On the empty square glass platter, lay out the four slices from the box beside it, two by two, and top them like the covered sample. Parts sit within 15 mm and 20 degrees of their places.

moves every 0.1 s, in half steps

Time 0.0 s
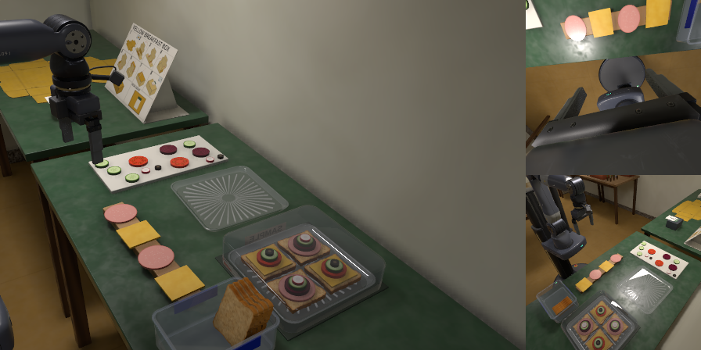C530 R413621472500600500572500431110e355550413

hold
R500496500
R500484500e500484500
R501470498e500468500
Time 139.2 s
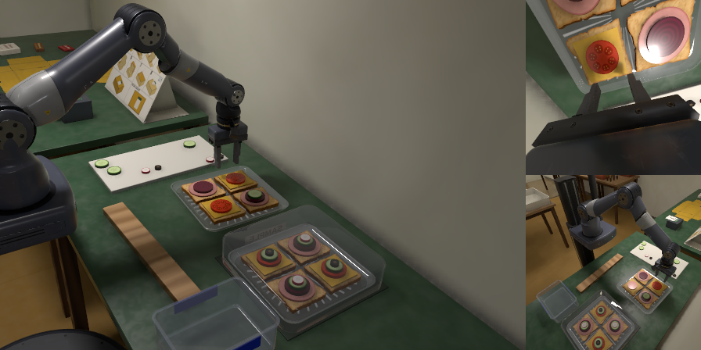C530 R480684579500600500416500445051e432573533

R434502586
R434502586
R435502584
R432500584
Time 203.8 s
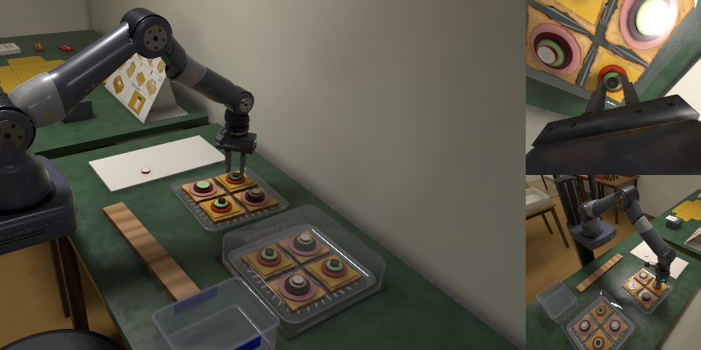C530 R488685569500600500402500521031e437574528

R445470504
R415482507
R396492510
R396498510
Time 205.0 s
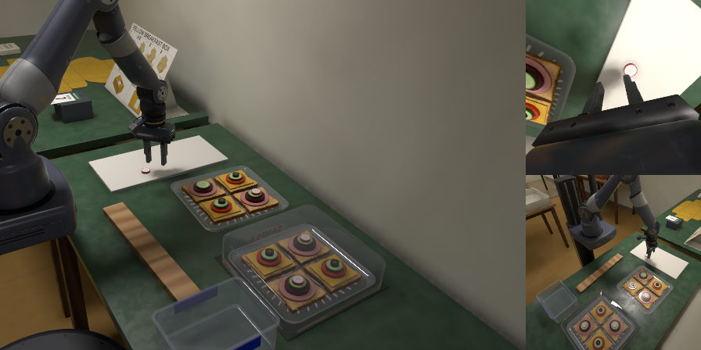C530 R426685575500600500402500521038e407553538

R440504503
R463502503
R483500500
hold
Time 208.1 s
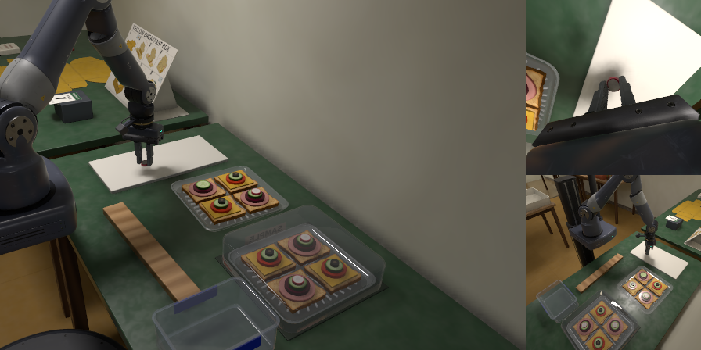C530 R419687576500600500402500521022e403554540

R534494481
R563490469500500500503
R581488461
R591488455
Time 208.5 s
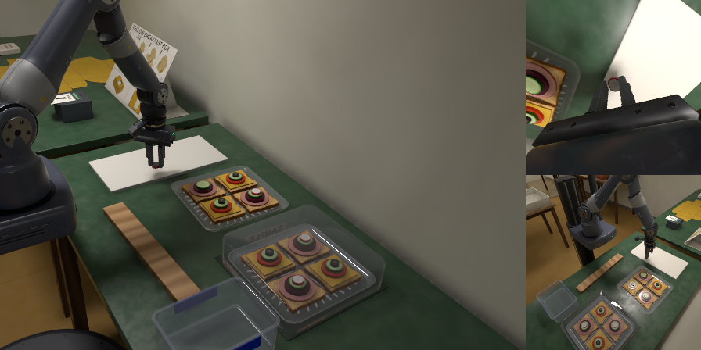C530 R431685570500600500402500521022e409553536

R593488455
R593488455501500498503
R592488454501500498497
R587490457
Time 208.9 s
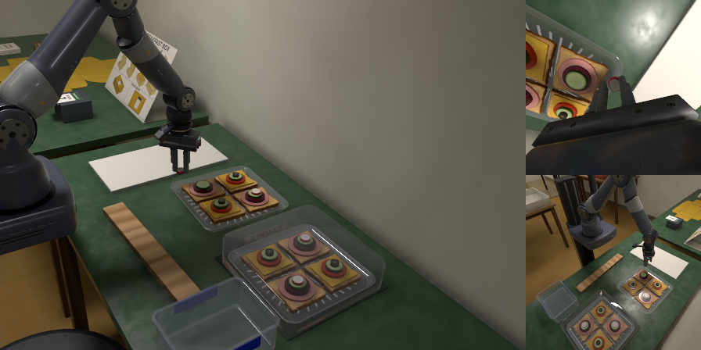C530 R452683561500600500402500521022e420553527

R579494461
R559506471
R541514478
R521520488
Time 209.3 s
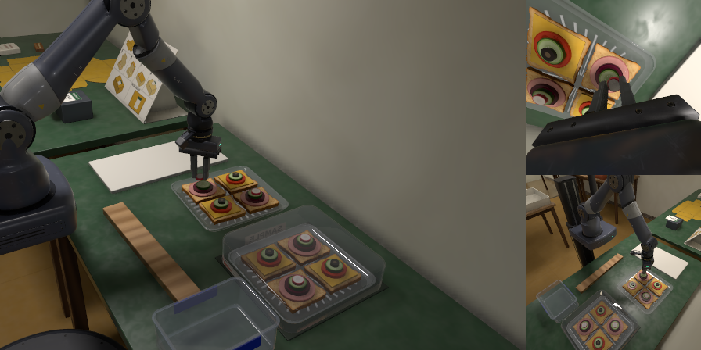C530 R465684554500600500402500521022e427557523

R508520493500500500514
R501512498
hold
R498500499
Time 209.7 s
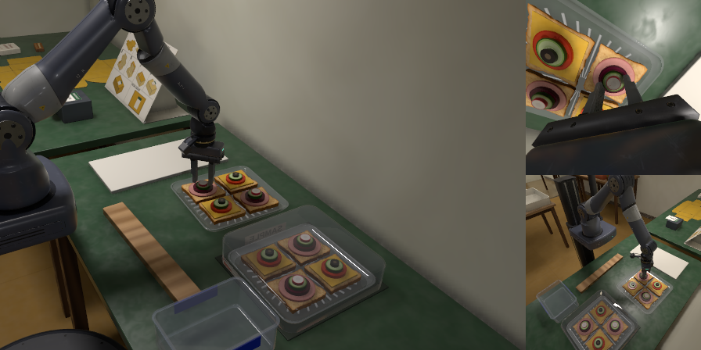C530 R466687554500600500402500521036e429559523

hold
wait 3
R498482499
R498462496500500500540
R485438486500500500540
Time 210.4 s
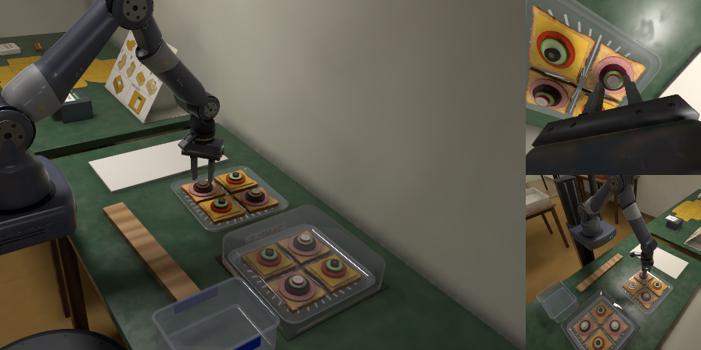C530 R466683554500600500402500521039e428556522

R471424476500500500540
R451426461500500500540
R440438450500500500540
R433444446500500500540
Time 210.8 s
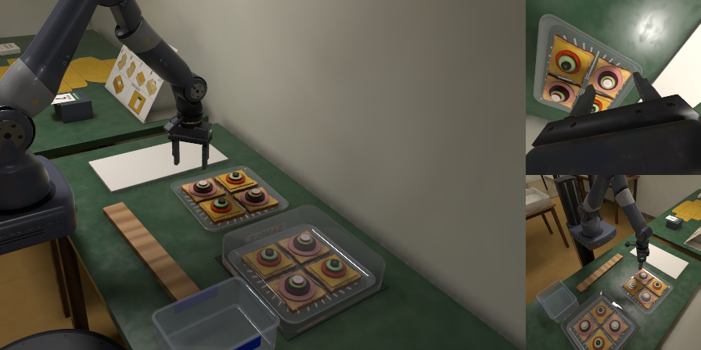C530 R457669546500600500402500521075e417543514

R433448446500500500535
R439454452
R448460459
R463470470
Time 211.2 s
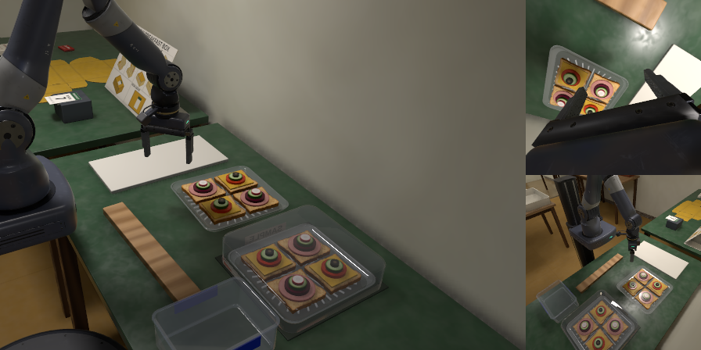C530 R444658536501600501402500521110e405532504

R475482479
R490494490
hold
hold
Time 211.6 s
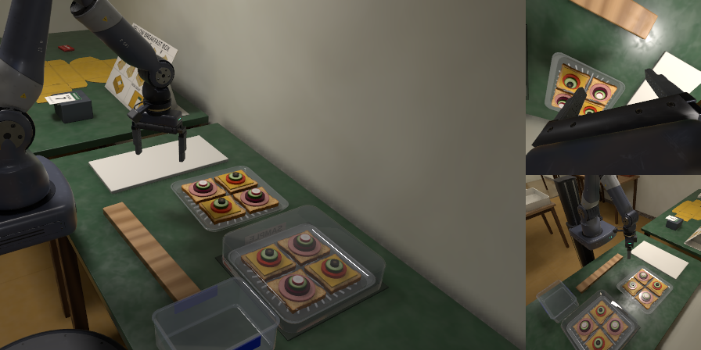C530 R441656534500600500402500521110e401530502

hold
hold
hold
hold
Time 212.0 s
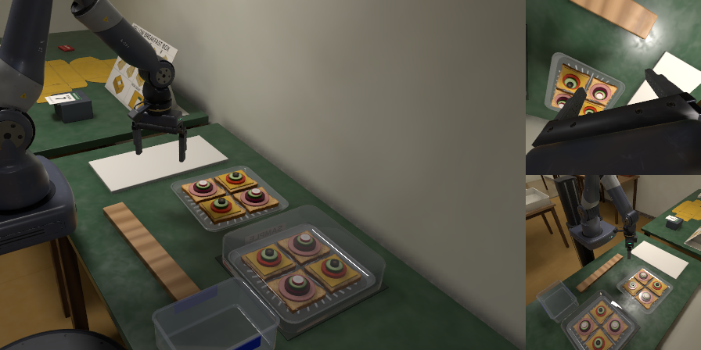C530 R441656534500600500402500521110e402530502

hold
hold
hold
hold
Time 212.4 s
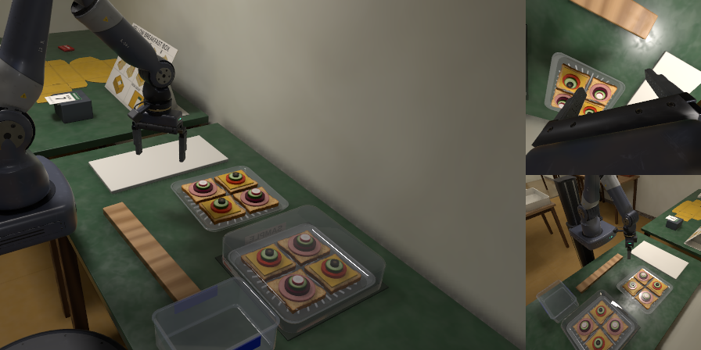C530 R441656534500600500402500521110e402530502

done
